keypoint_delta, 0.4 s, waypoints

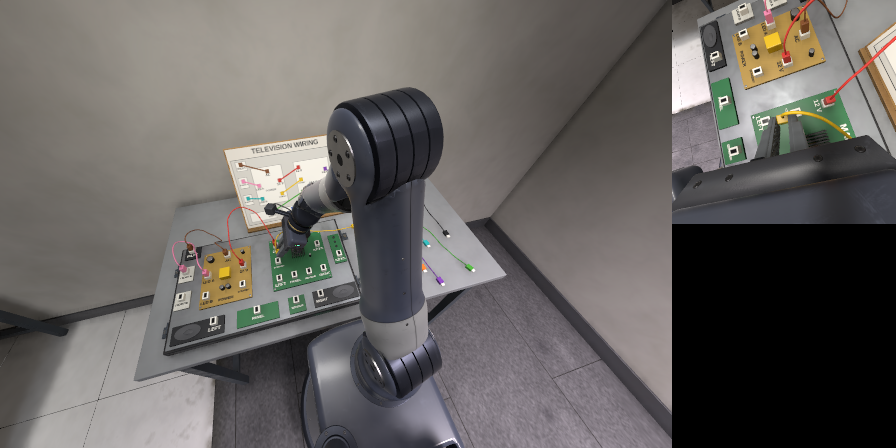R -169 583 369, -53 84 -13, -23 0 97, 15. Base. Head -15 51. Camera 722, 0 78 63, 100 0 0

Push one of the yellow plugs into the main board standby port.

R485535516491494508497494479 B500500500 E500500
